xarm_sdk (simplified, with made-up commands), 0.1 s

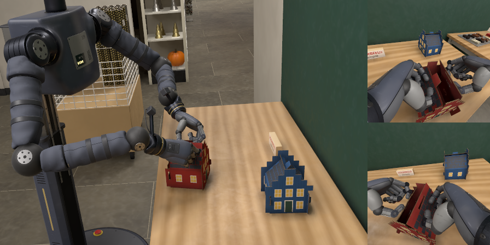R 517 -115 918, -4 70 -71, 100 5 0, 8, tips 17 30 107, 18 64 108, 6 44 74, -10 40 66, -22 39 60. L 512 -55 921, 5 -71 -71, -100 -6 0, 8, tips 18 -30 107, 18 -64 108, 7 -43 74, -10 -41 66, -21 -39 59. Base. Camera 894 -1263 1555, -29 87 -39, 96 28 -7
right.set_servo_cartesian([517.3, -115.0, 918.1, -179.8, -44.9, 93.0])
right.set_gripper_position(72)
right.move_thumb(17.2, 30.5, 106.7)
right.move_index(17.6, 63.7, 107.6)
right.move_middle(6.4, 43.6, 74.3)
right.move_ring(-9.9, 40.3, 66.3)
right.move_little(-21.6, 39.0, 59.8)
left.set_servo_cartesian([512.1, -55.2, 920.5, -179.7, -45.2, -86.8])
left.set_gripper_position(70)
left.move_thumb(17.8, -30.4, 106.6)
left.move_index(18.1, -63.5, 107.6)
left.move_middle(6.6, -43.0, 74.0)
left.move_ring(-9.8, -40.7, 66.2)
left.move_little(-21.5, -39.2, 59.4)
base.move(0.0, 0.0, 0.0)

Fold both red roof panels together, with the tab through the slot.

right.set_servo_cartesian([516.8, -112.6, 917.4, -179.8, -44.9, 92.9])
right.set_gripper_position(74)
right.move_thumb(17.4, 30.4, 106.7)
right.move_index(17.4, 63.8, 107.7)
right.move_middle(6.3, 43.2, 74.1)
right.move_little(-20.5, 38.8, 59.4)
left.set_servo_cartesian([512.1, -62.2, 917.4, -179.6, -45.0, -86.7])
left.set_gripper_position(71)
left.move_thumb(17.9, -30.3, 106.7)
left.move_index(18.1, -63.1, 107.9)
left.move_middle(6.6, -43.1, 74.2)
left.move_ring(-9.8, -40.7, 66.3)
left.move_little(-21.2, -39.3, 59.4)
